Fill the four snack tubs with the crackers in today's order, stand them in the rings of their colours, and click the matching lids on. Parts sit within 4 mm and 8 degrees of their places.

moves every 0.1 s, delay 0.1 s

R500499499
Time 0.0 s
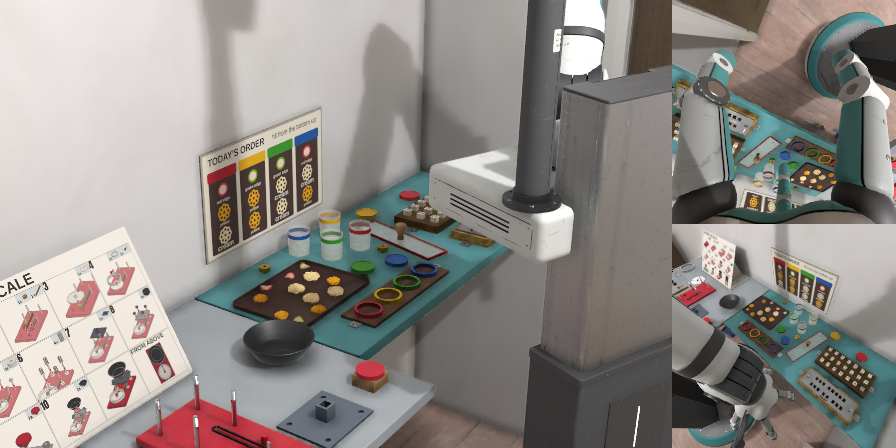C524 R627685744500600500415500447158t500410647i585472647m553573647r447573647l415472647e612542683

R494501498t500504500i496501500m498497500r502497500l504501500
R485503496t500507500i493502500m496494500r504494500l507502500
R474506494501501500500t500510500i491503500m494492500r506492500l509503500
R464508491500503500500t500510500i490503500m494491500r506491500l510503500
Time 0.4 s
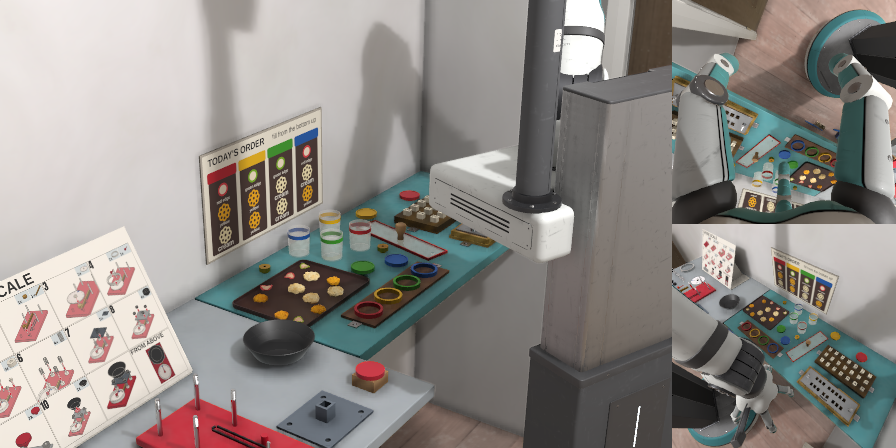C524 R621686743500600500415500448150t500417647i579474647m549567647r451567647l421474647e610542683

R459509490500505500500t500509500i490503500m494491500r506491500l510503500
R458510490500506500500t500506500i490504500m494491500r506491500l510504500
R459510491500507500500t500505500i490504500m493491500r507491500l510504500
R459510490500507501500t500505500i490504500m493491500r507491500l510504500
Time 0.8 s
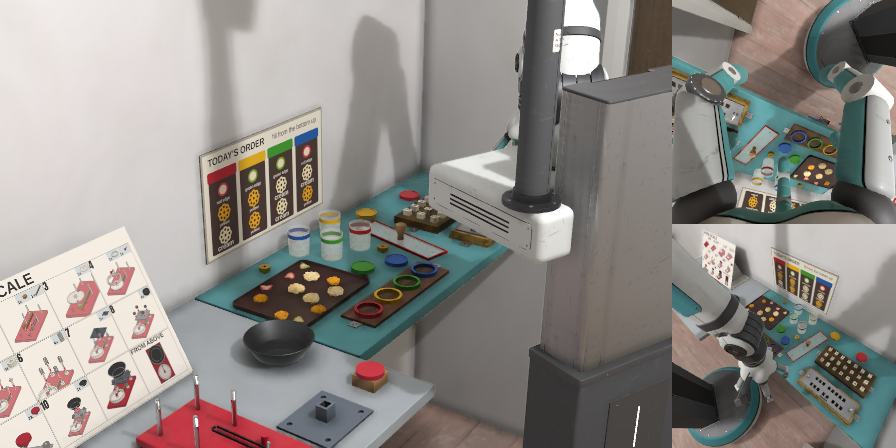C524 R605690740501600500411501454128t500426647i568478647m542558647r458558647l432478647e604542684

R459510490501507501500t500507500i490503500m493491500r507491500l510503500
R459510490500507501500t500508500i489503500m493491500r507491500l511503500
R459510490500507501500t500508500i489503500m493491500r507491500l511503500
R458509491500507501500t500508500i489503500m493491500r507491500l511503500
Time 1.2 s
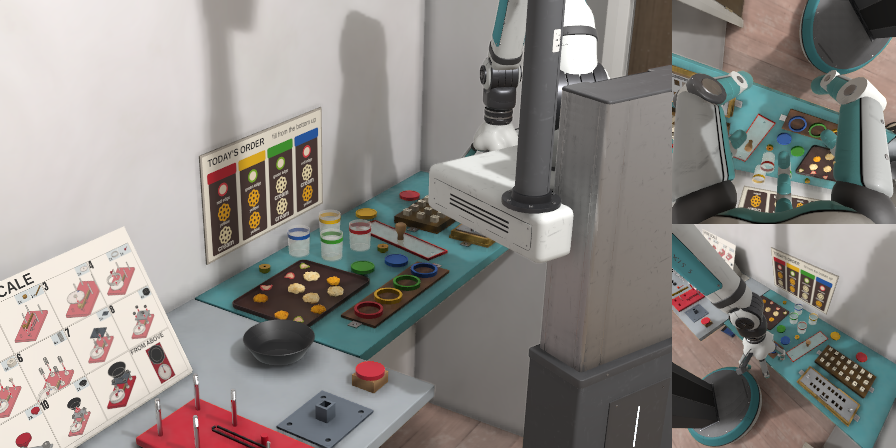C524 R586695736500600500407500464105t500434647i556482647m534547647r466547647l444482647e595544686

R459509491500507500500t500509500i489504500m493491500r507491500l511504500
R459510491500507500500t500509500i489504500m493490500r507490500l511504500
R459510490500507501500t500509500i489504500m493490500r507490500l511504500
R459510490500507501500t500510500i488504500m493490500r507490500l512504500
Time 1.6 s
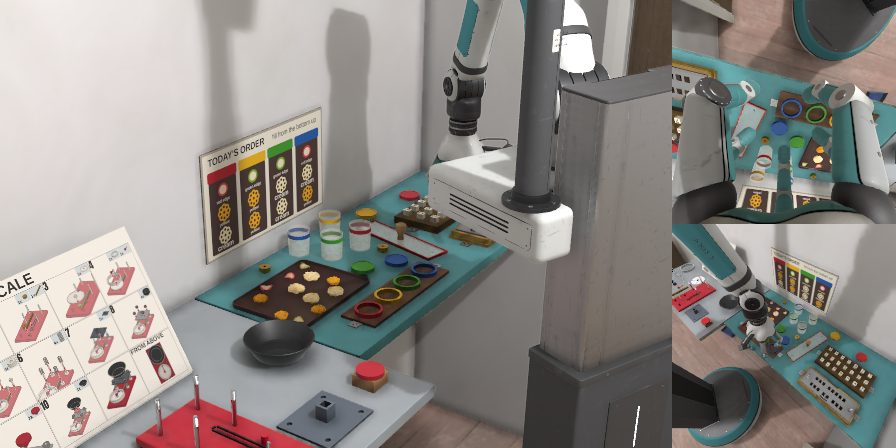C524 R568700732501600500403501475081t500445647i544486647m526536647r474536647l456486647e584546687

R459509491500506501500t500510500i493502500m497495500r503495500l507502500
R459510491500506501500t500511500i494502500m497495500r503495500l506502500
R460510491500507501500t500511499i496501499l504501499
R460510491500507501500t500508500
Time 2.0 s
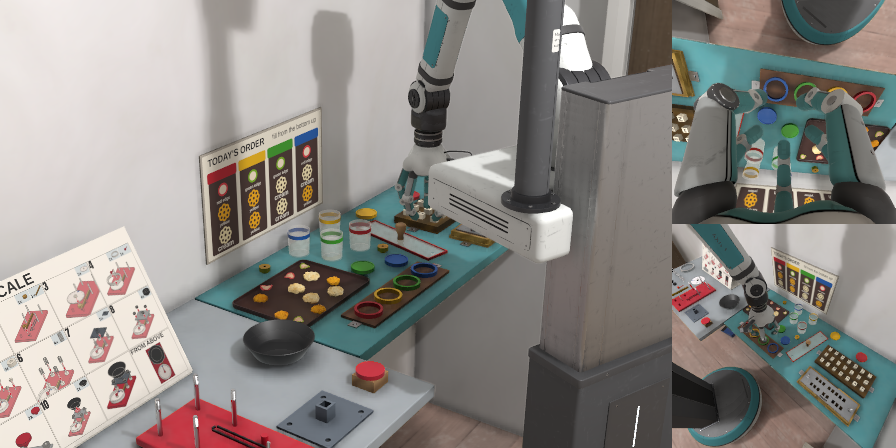C524 R549705728501600500401501485060t500457647i534489647m521529647r479529647l466489647e573550688

R460509491500507501500t500507498i489504496m493490496r507490496l511504496
R460509491500507501500t500501500i499500500m499499499r501499499l501500500
R459510491500507500500t500503500m500501500r500501500
R459510491500507500500t500506498i495501498m497496498r503496498l505501498
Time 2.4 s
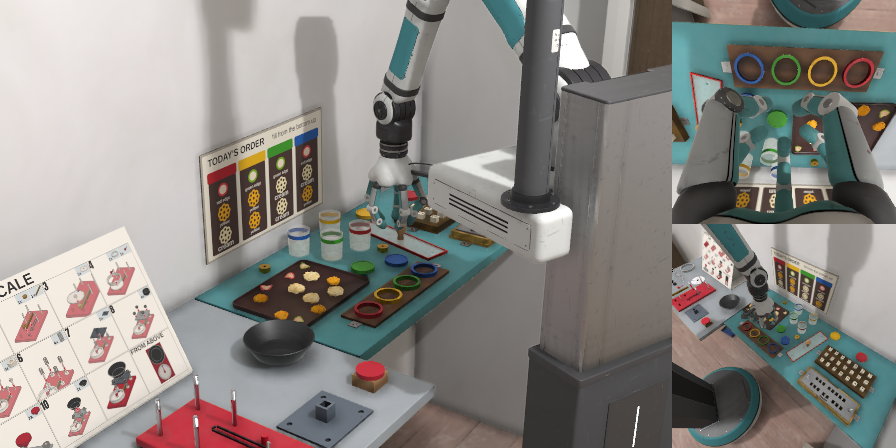C524 R528710724501600500400501497049t500464646i530490646m518525646r482525646l470490646e559557687

R460509491500507501500t500514495i484505493m490486493r510486493l516505493
R460509491500507501500t500500501i502500501m501502501r499502501l498500501
R460510491500507501500i507498503l493498503
R460510491500507501500t500493503
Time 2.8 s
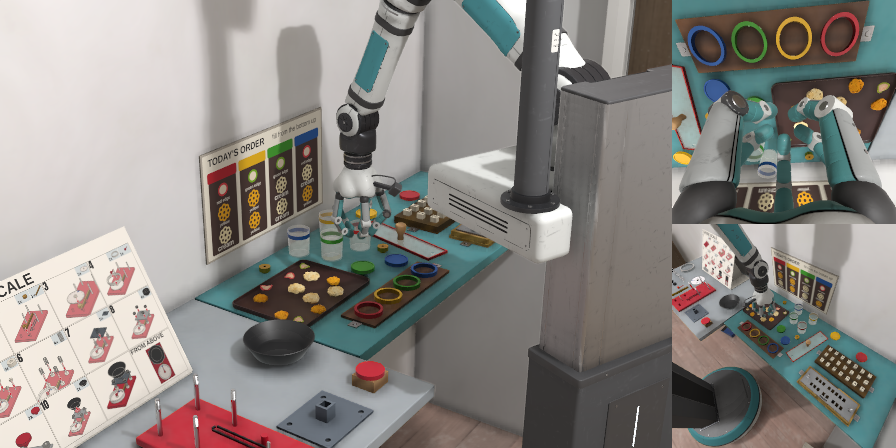C524 R510715720501600500400501508041t500469646i526492645m516522645r484522645l474491645e548564684

R460509491500507501500
R459509491500507501500
R460511491500506501500
R461512491500505500500
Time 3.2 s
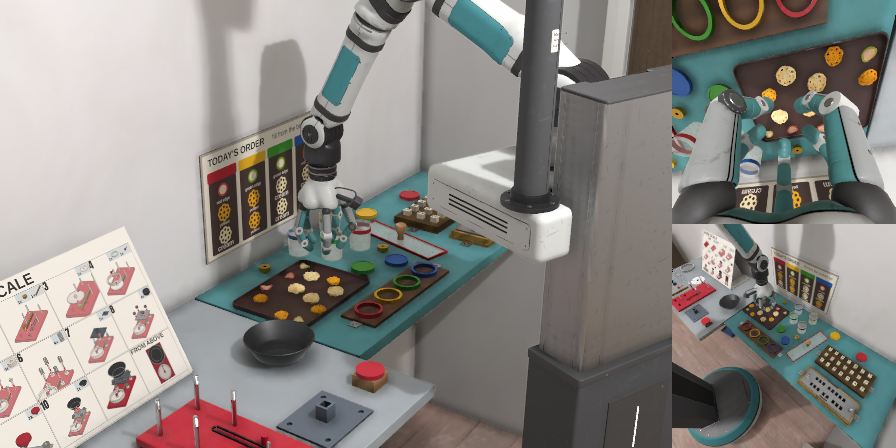C524 R491720716501600500402501518050t500467646i531490646m519527647r481527647l469490646e538573681

R469512493
R480512495500501501500
R490508498
hold
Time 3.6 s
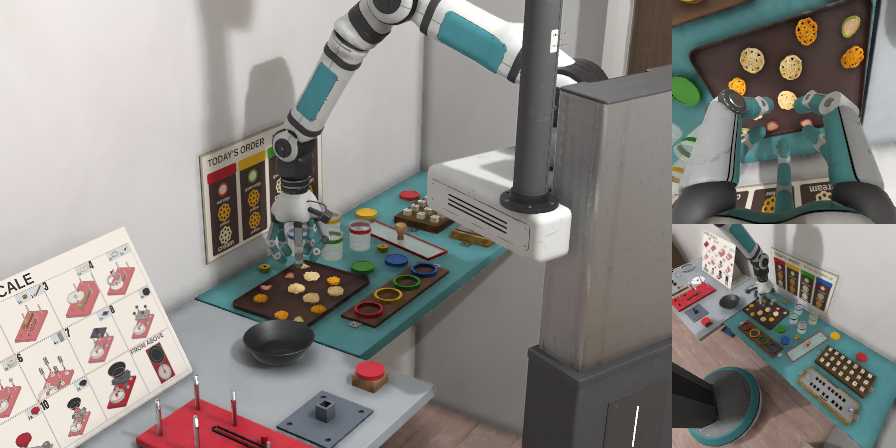C524 R481725714501600500402501521050t500467646i531490646m519527647r481527647l469490646e533580680

hold
hold
hold
R501500500
hold
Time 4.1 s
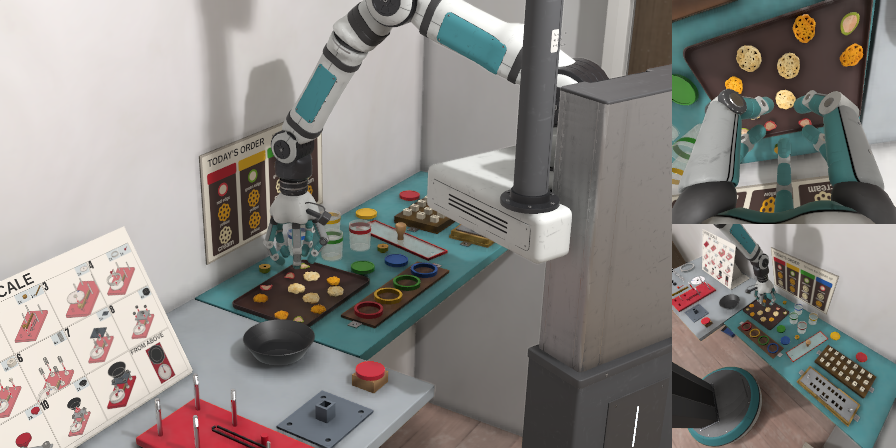C524 R481725714500600500402500521050t500467646i531490646m519527647r481527647l469490646e533581680

hold
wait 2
R502498499
R502497499
hold
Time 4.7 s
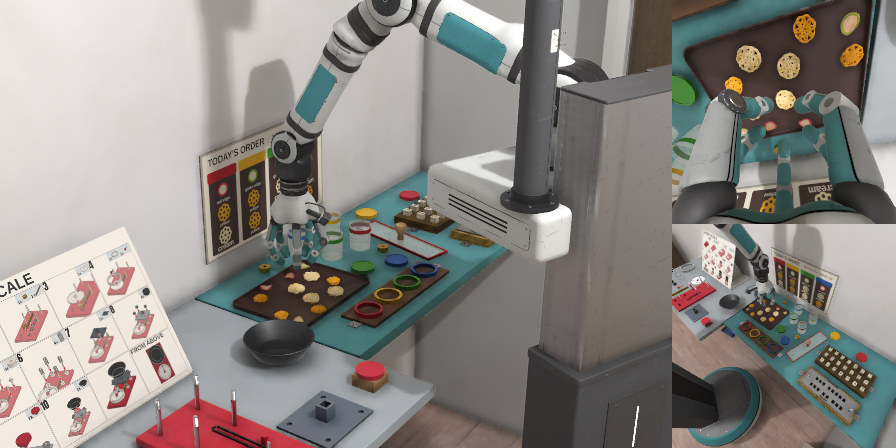C524 R481725714500600500402500521050t500467646i531490646m519527647r481527647l469490646e533581680

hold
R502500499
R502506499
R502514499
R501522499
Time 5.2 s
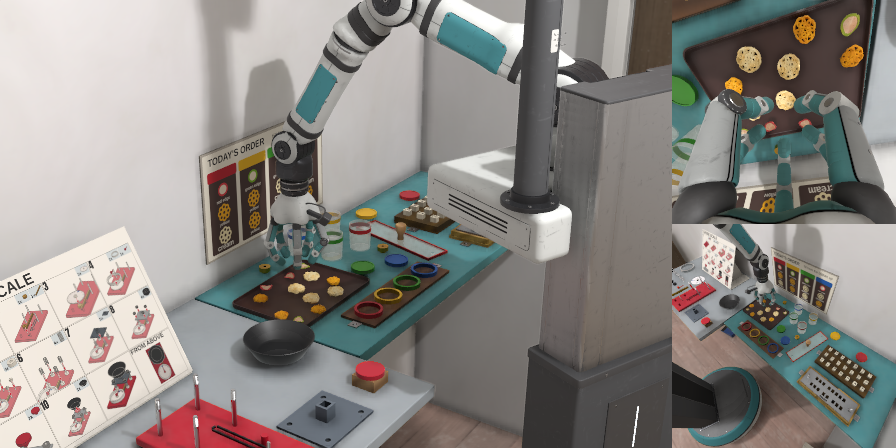C524 R481727713500600500402500521050t500467646i531490646m519527647r481527647l469490646e532583680

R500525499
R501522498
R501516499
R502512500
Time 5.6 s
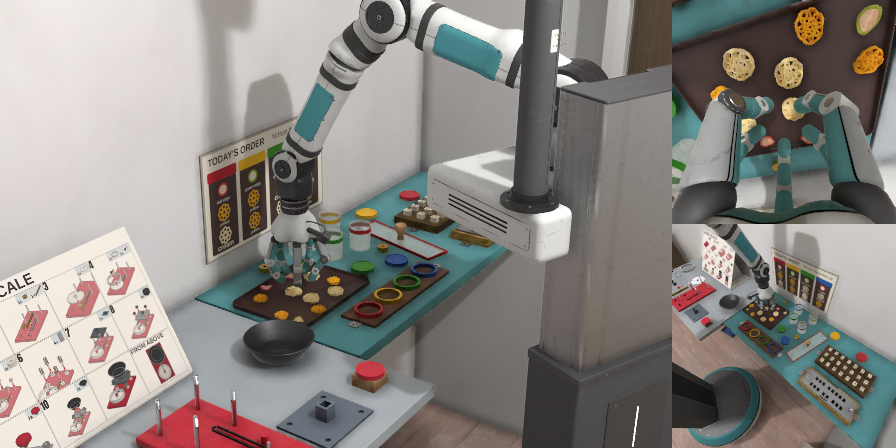C524 R481736713500600500402500521050t500467646i531490646m519527647r481527647l469490646e530590681

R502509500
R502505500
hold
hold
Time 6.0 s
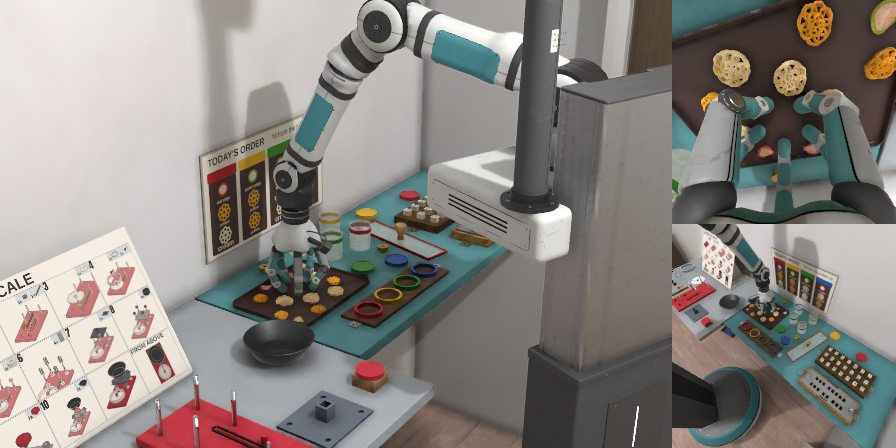C524 R481741713500600500402500521050t500467646i531490646m519527647r481527647l469490646e529593682

hold
R501491499
R500483498
R498476492
R495474484
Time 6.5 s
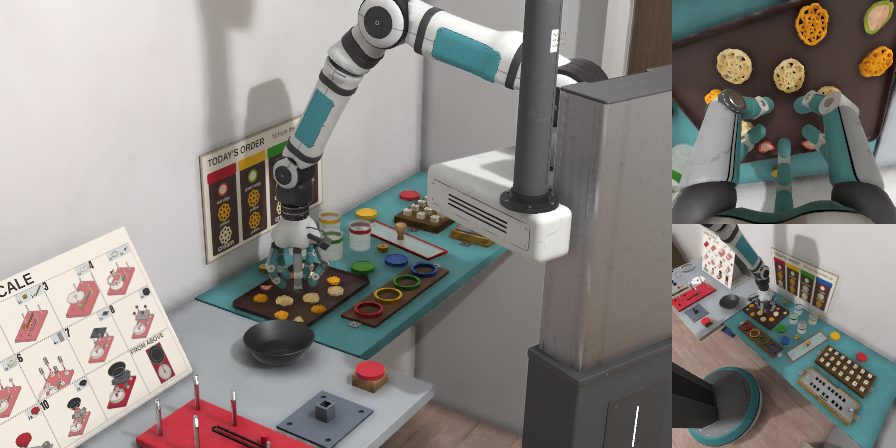C524 R481736712500600500402500521050t500467646i531490646m519527647r481527647l469490646e530588680

R491482476
R490493471
R491498475
R494499483
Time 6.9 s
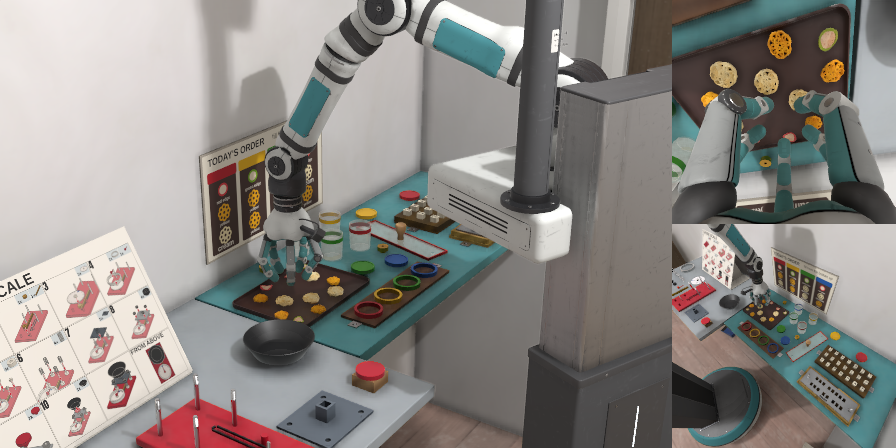C524 R477730702500600500402500521050t500467646i531490646m519527647r481527647l469490646e528584674

R498500492
hold
hold
hold
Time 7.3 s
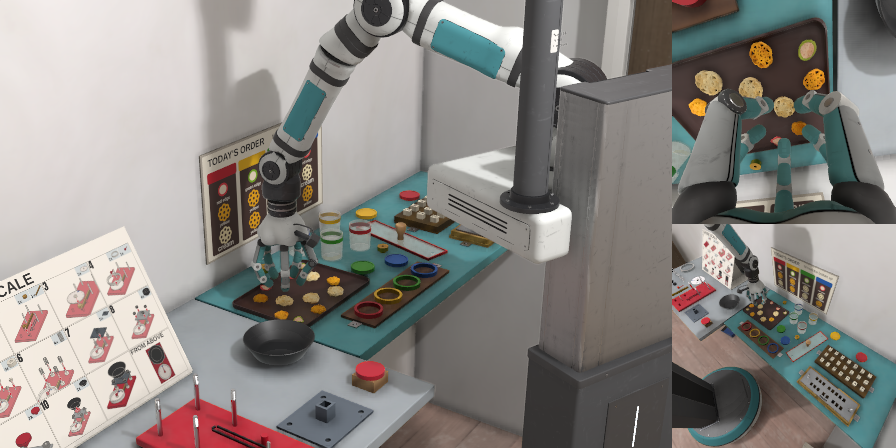C524 R475730699500600500402500521050t500467646i531490646m519527647r481527647l469490646e527584673

hold
R502507500500504500500
R502514500500508500500
R501517501500509500500
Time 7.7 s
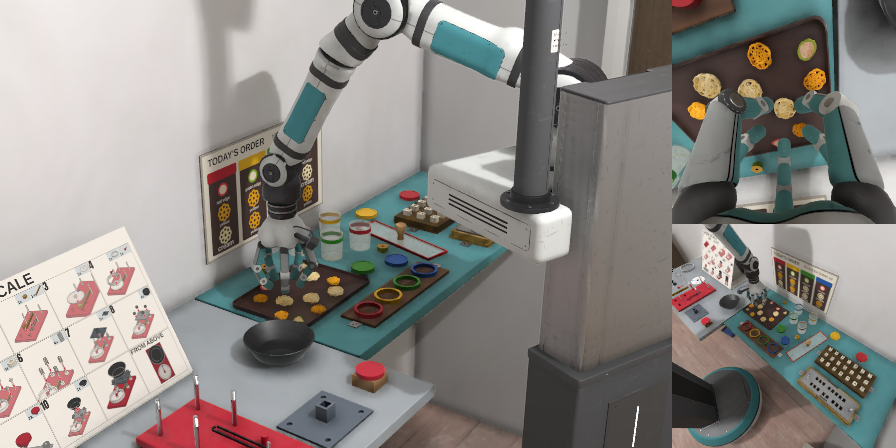C524 R476733699501600500403501525050t500467646i531490646m519527647r481527647l469490646e527585673

R501516501500508501500
R502513500500505501500
R501510499
hold
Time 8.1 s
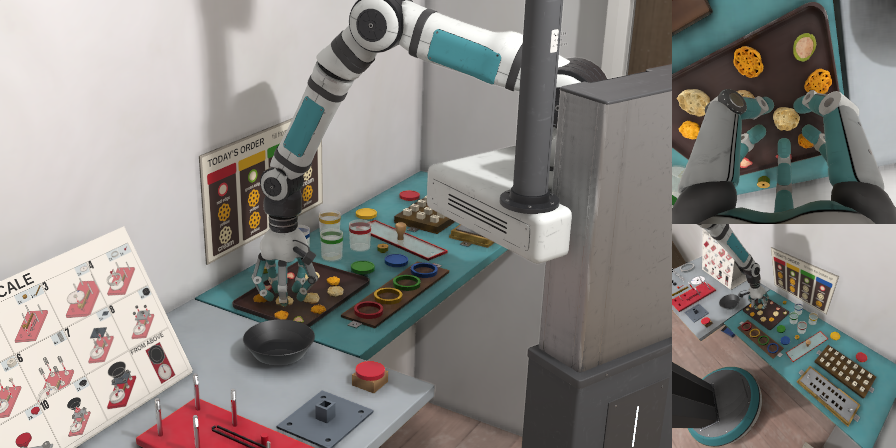C524 R475740699500600500406500534050t500467646i531490646m519527647r481527647l469490646e525591674

R501501499
R502499500
R502499500
hold
R501499500
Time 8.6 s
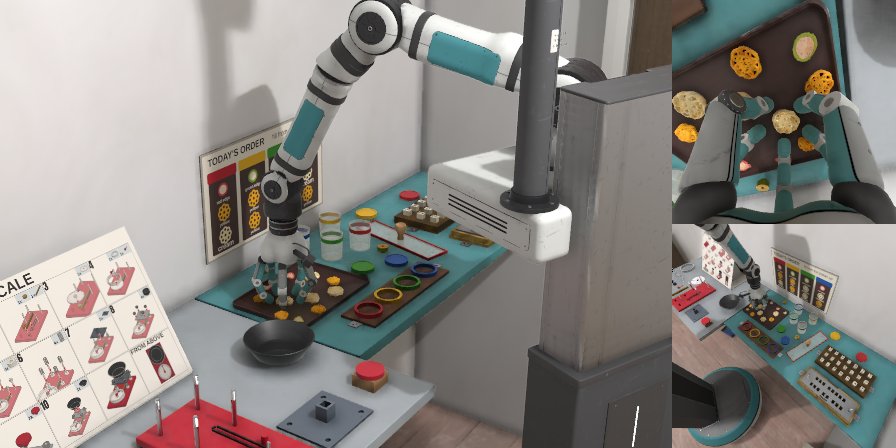C524 R475741699500600500406500534050t500467646i531490646m519527647r481527647l469490646e525592674

R501500500
R501501499
R501501499
R501501500
R501501500
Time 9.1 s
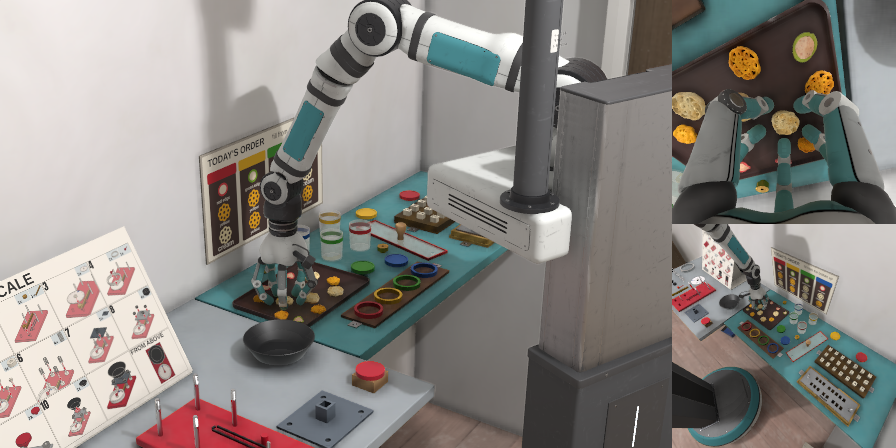C524 R475742699500600500406500534050t500467646i531490646m519527647r481527647l469490646e525593674

R501501500
R501501500
R502501500
R501499500r499501500l499500500
Rm501501500
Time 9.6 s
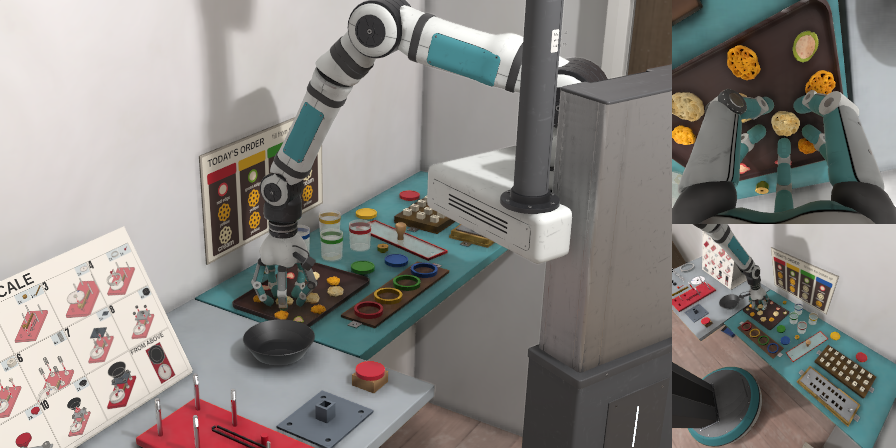C524 R475742699500600500406500534050t500467646i531490646m519527647r481526647l469490646e525593674

hold
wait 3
R502498499t500501500i499500500m499499500r501499500l501500500
R502497499t500505500i495501500m497496500r503496500l504501500
Rt500508500i492503500m495493500r505493500l508502500
